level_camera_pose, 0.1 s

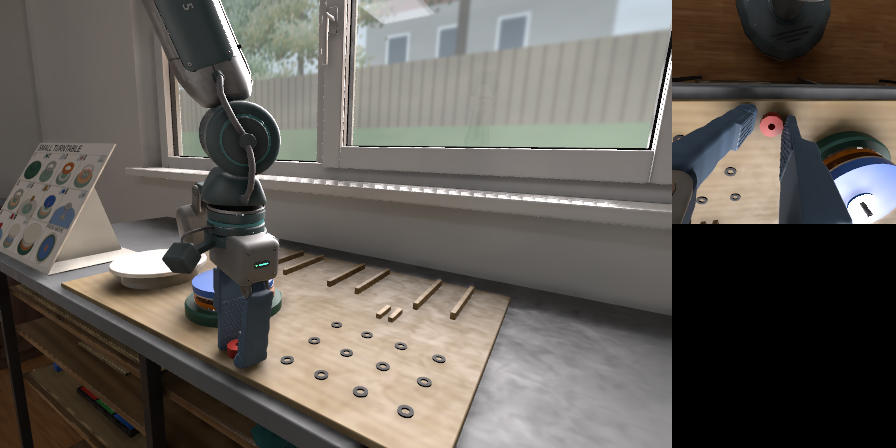R -123 230 404, -7 99 9, -67 -11 74, 35. Camera 251, 1 19 98, 100 -3 0
R469557351493599509433489574035

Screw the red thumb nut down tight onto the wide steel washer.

R469558351492599509434488574016
